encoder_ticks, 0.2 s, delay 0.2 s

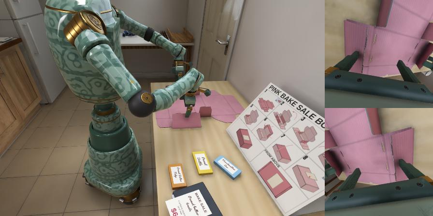R joints 46 36 -55 94 96 -94 72, 462 -147 83, 0 36 -93, -1 -93 -36, 110. L joints 63 34 -81 92 98 -76 74, 464 96 81, -1 -36 -93, -1 -93 36, 110. Torso joints 372. Base. Camera 258 -898 603, 9 82 -57, 100 -9 1
2567,2462,1427,3122,3136,983,2863,110,2768,2439,1132,3094,3158,1180,2895,110,372,0,0,2048

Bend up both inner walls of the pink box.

2562,2464,1433,3122,3138,992,2853,110,2762,2443,1137,3095,3158,1189,2885,110,373,0,0,2048
